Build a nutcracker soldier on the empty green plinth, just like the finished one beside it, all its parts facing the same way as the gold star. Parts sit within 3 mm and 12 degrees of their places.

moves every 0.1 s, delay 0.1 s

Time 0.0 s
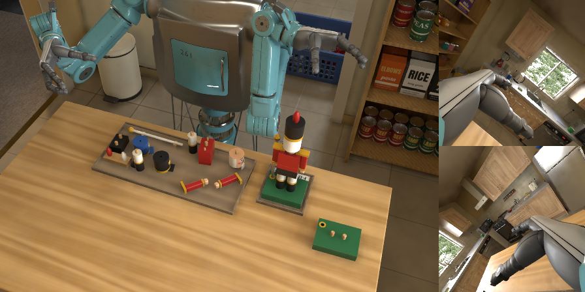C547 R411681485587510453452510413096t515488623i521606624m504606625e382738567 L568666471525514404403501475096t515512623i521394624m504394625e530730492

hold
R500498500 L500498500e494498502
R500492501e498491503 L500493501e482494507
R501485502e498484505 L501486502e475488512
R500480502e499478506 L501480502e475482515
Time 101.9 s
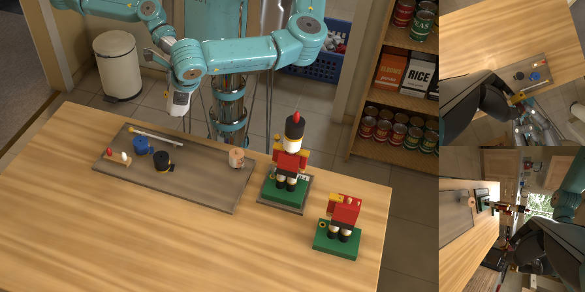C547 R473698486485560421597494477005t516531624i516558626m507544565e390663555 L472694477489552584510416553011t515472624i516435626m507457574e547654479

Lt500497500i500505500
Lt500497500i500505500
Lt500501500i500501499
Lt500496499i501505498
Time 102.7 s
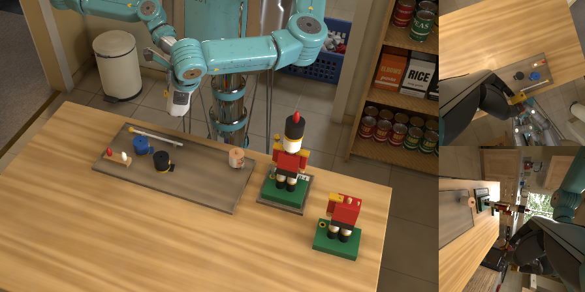C547 R473698486485560421597494477005t516531624i516558626m507544565e390663555 L472694477489552584510416553005t515469624i516441625m507457571e547654479

Lm500500497
Lm500500497
Lm500500497
Rt501504499i501496499
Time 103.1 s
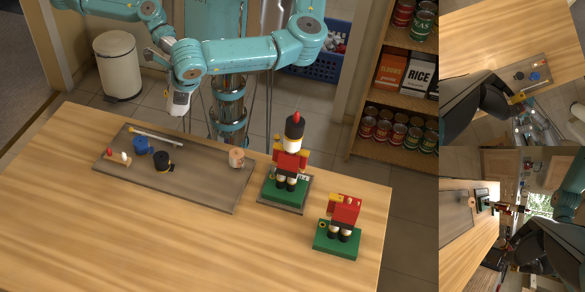C547 R473698486485560421597494477005t515531624i516558626m507544565e390663555 L472694477489552584510416553005t515468624i516440625m507457568e547654479

Rt500501500i500499500 Lm500500497
Rt500499500i500501500
Rt500499500i500501500
Rt500498500i500502500 Lm500499498
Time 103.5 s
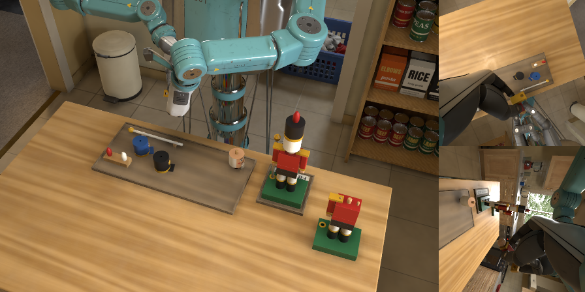C547 R473698487485560421597494477007t515530625i516559626m507544565e390663555 L472694477489552584510416553005t515468624i516440625m507456565e547654479

Rt500497500i499502500
Rt500494500i499507500m500500501
Ri499509500m500501503
Rt500498500m500500504
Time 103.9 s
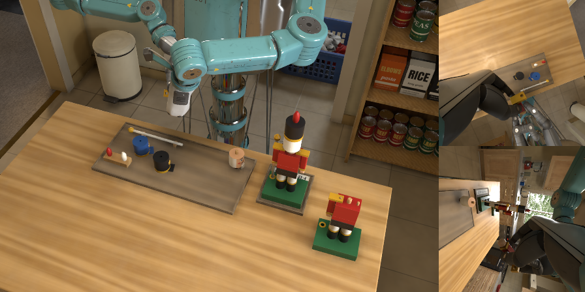C547 R473698486485560421597494477013t515525625i515563626m507544565e390663555 L472694477489552584510416553005t515468624i516440625m507455563e547654479

Rt500501500i500503499m499500504
Rm499501503
Rm500500502
R500499501m500500502 L500499499
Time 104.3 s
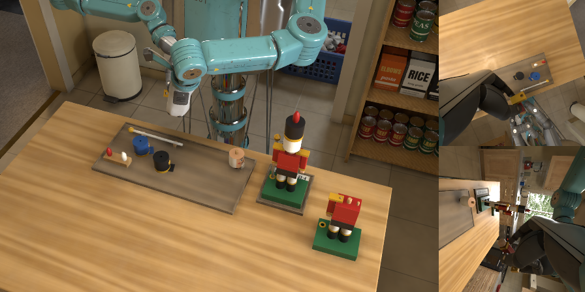C547 R473698486485560421597494477016t515525625i515568625m506545570e390663555 L472694477489552585510416553005t515468624i516440625m507455563e547654479

R501494508m500500502 L501493492
R500487516t500498500i500502500m500500502 L506486484499500500500
R484482515501501500500 L523480482496501501500e519484496
R464481509502502500500t500499500 L542477484493501501500
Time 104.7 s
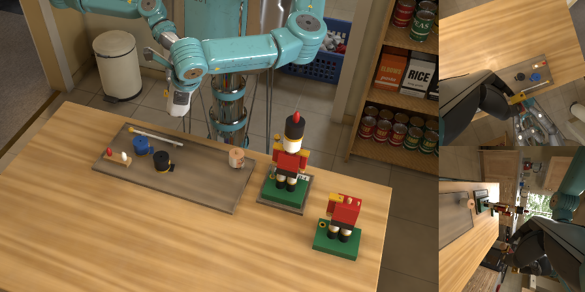C547 R473694491485560422597494477017t515525625i515569625m506545572e387660558 L474690473489553584510417554005t515468624i516440625m507455563e549650478

R451488505504504500500m500499501 L554477490492501502500t502488496i501512496
R444497505505505500500 L559481495491502502500
R442505507505506500500m500499501e478483550 L561485498491502502500
R442510511505506499500e484485550 L561488498491502501500
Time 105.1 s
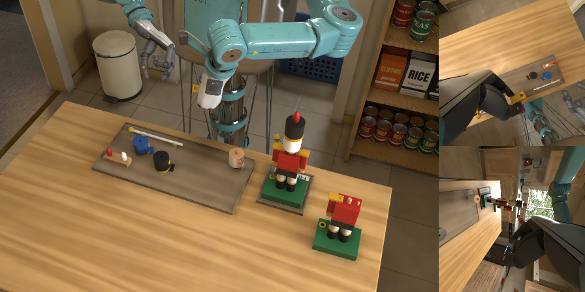C547 R451691494481565426596496471018t515524625i515570625m506544573e377651578 L497682469489564576514425565005t516468624i516440625m507455563e574647479

R444514515505506499500 L562489497490502502500
R446516518505507499500 L562491496490502502500
R449518521505507499500 L562493495490502502500
R450520524506507499500 L562496493490502503500
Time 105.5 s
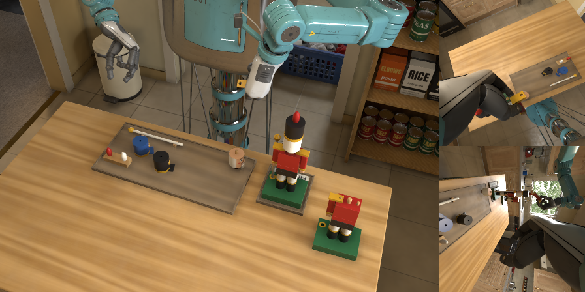C547 R427697501475570433592496462018t515524625i515570625m507543574e373648599 L524678467488574566518436575005t516468624i516440625m507455563e599646488

R450521526506507499500 L561499489490502503500
R451520527505507499500 L560501486489501503500
R452521528505506499500 L558504482489501503500
R453521529505506499500 L557507479489502503500
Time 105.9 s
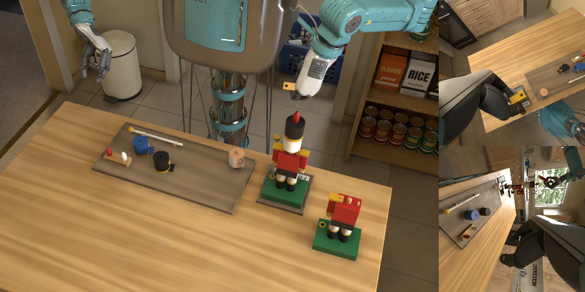C547 R406706513470575441588497452018t515524625i515570625m507543574e375648617 L550678461485583553522450584005t516468624i516440625m507455563e617646504

R453520530505506499500 L554511474489502503500
R452518530505506499500 L551515469490502504500
R452516530504505499500 L545520464490501504500
R453515530503505499500 L540525461489501504500
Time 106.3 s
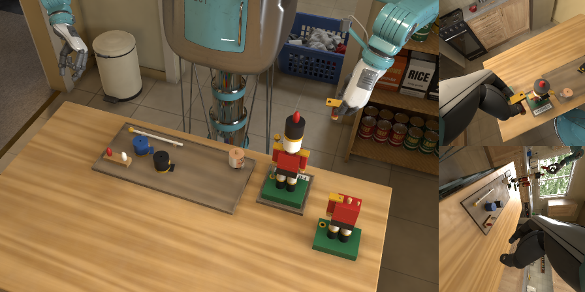C547 R385714526467580449583499444018t515524625i515570625m507543574e379649629 L572683449481589541527465590005t516468624i516440625m507455563e624646513

R459511525503504499500 L534529459490502504500
R467506519502503499500e505504509 L527532457490502504500
R477504512e503505506 L519537455491501504500e485509480
R485503507 L513541456491501504500
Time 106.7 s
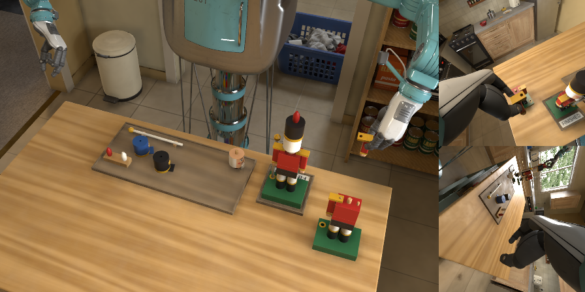C547 R369719536466582454580499440018t515524625i515570625m507543574e381650634 L586696430476593528531480593005t516468624i516440625m507455563e620650508

R492500503 L506541460491501503500
L499544467493501503500
L494537477495501503500
L491531487496500501500
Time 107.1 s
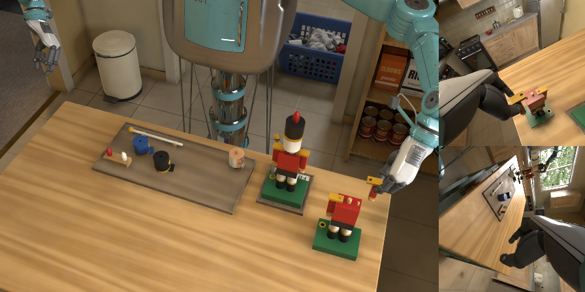C547 R366719538466582454580499440018t515524625i515570625m507543574e381650635 L589714414471594518533492594005t516468624i516440625m507455563e610658497

L490522495
L492515500499500500500
hold
L498503500
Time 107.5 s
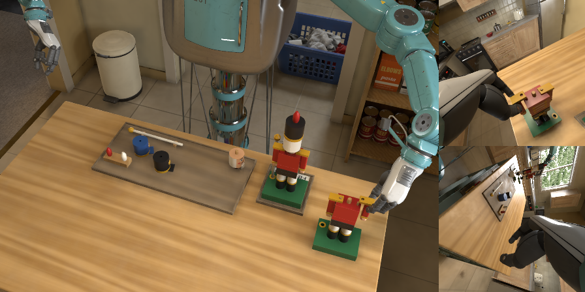C547 R366719538466582454580499440018t515524625i515570625m507543574e381650635 L586722412471594515533495594005t516468624i516440625m507455563e608661497

hold
hold
hold
L499500501499501501500
L498500501498502502500
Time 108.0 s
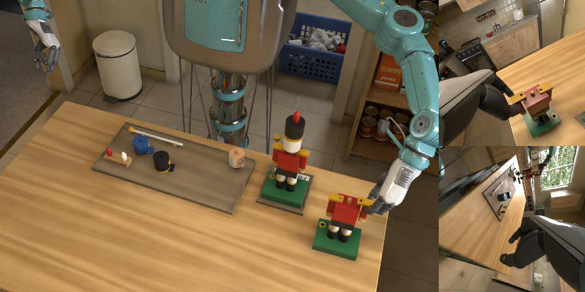C547 R366719538466582454580500440018t515524625i515570625m507543574e381650635 L586722412471594515533495594005t516468624i516440625m507455563e608661497

L498500501497502501500
L499500501497501501500
L500501501
L500502501
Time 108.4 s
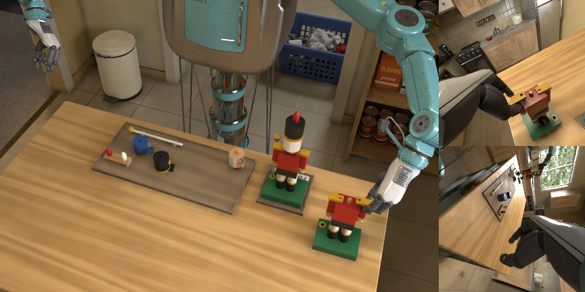C547 R366719538466582454580500440018t515524625i515570625m507543574e381650635 L585723413469594512535500594005t516468624i516440625m507455563e609661498

L500503500
L500503500
L500503500
L500503500
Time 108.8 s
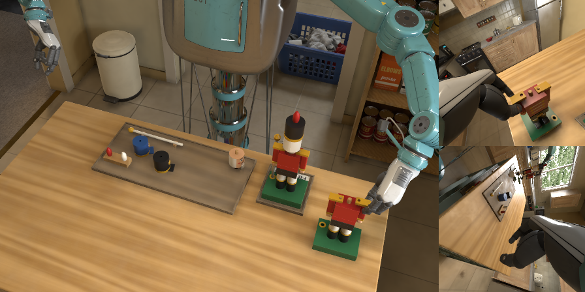C547 R366719538466582454580500440018t515524625i515570625m507543574e381650635 L585724413469594512535500594005t516468624i516440625m507455563e609662498

L500503500
L500503500
L500504500
L500504500
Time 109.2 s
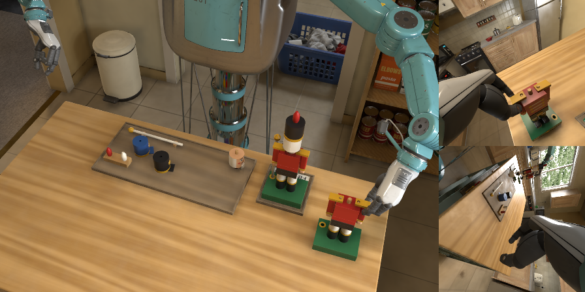C547 R366719538466582454580500440018t515524625i515570625m507543574e381650635 L585725413469594512535500594005t516468624i516440625m507455563e608663498

hold
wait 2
Lt500494498i501506498
Lt499500500i500501500
Lt500501500i500499500
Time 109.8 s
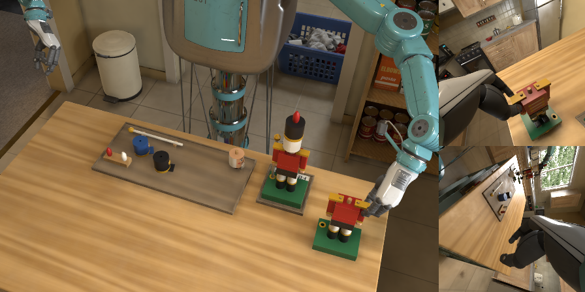C547 R366719538466582454580500440018t515524625i515570625m507543574e381650635 L585726413469594512535500594006t516468624i516440625m507455563e608663498

Lt500501500i500498500
Lt501502500i500498500
Lt501503500i500497500
Lt501503500i500497500
Lt500502500i500496500m500500502
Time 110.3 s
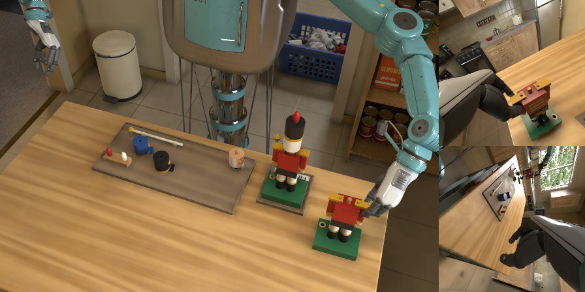C547 R366719538466582454580500440018t515524625i515570625m507543574e381650635 L585726413469594512535500594011t516472624i516436625m507455563e608663498

Lt499501500m500501507
Li500498500m500502508
L500496500t499501501m500502505
L502489499i500499500m500501503
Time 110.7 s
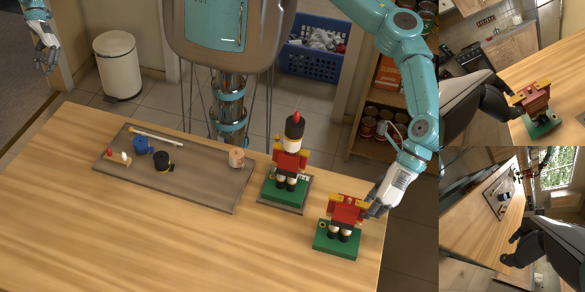C547 R366719538466582454580500440018t515524625i515570625m507543574e381650635 L585726413469594512535500594013t515473624i516433625m507457570e608663498

L503480499m499500502
L504473499
L505469499m500499502
L504465498
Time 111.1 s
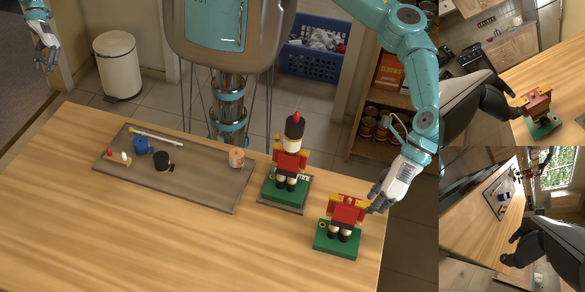C547 R366719538466582454580500440018t515524625i515570625m507543574e381650635 L586717412469594512535500594014t515474625i516432626m506458572e610659499

L503468498
L502476499m500499501
L501485500
hold
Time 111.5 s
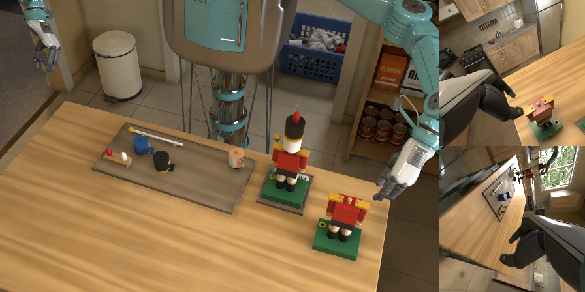C547 R366719538466582454580500440018t515524625i515570625m507543574e381650635 L587705412469594512535500594015t515474625i516432626m507457574e612655499

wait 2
L500500500
hold
Lt500504500i500495501m499500504
Lt500516502i500482502m499498520
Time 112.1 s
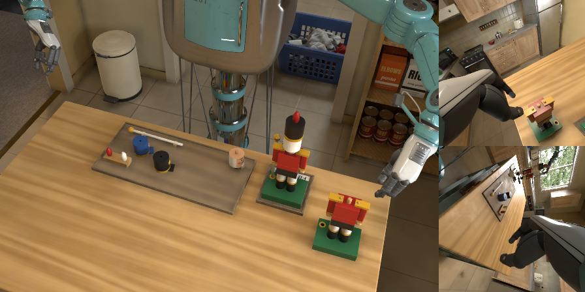C547 R366719538466582454580500440018t515524625i515570625m507543574e381650635 L588704412469594512535500594016t515475625i516431626m506456575e612655499

Lt500528501i501474501m498478543
Lt500531498i504473498m497445545
Lt500524496i505479496m498446529
Lt500513497m500463509
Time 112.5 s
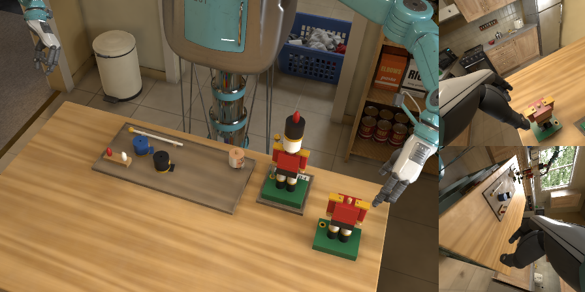C547 R366719538466582454580500440018t515524625i515570625m507543574e381650635 L588704412469594512535500594085t515506625i519400625m503412625e612655499

Li502494499m501481500
Li501498500
hold
L499500501t500498501i500508502m500503500
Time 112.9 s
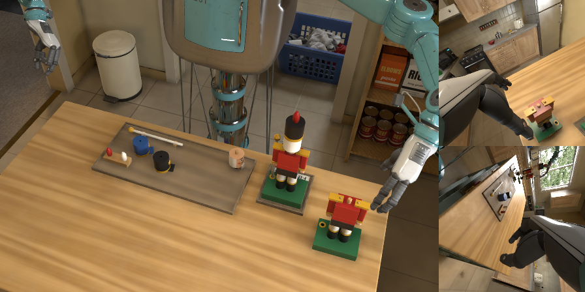C547 R366719538466582454580500440018t515524625i515570625m507543574e381650635 L588704412469594512535500594096t515512623i521394624m504394625e612655499

L494497508t500492501i500512501m500510500
L488492516t500489501i500512501m500512500
L480482527500501500500t500487501i500510500m500512500
L474474536500502501500i500511500m500512500
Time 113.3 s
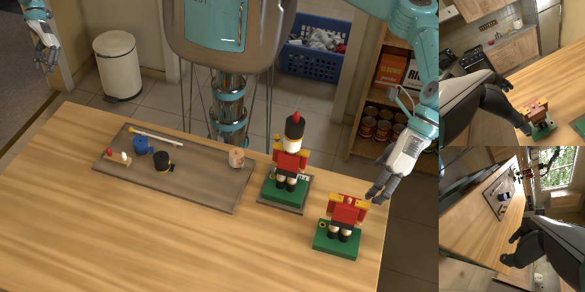C547 R366719538466582454580500440018t515524625i515570625m507543574e381650635 L582700418469594512535499594080t515502625i521408626m504406625e618652505

L469471540500502501500t500495499i500504500m500510500
L466471541500503501500t500497498i500503500m500505500
L464473540501503501500t500499500m500501500
L462476539501503501500t500498500i500505500m500502500
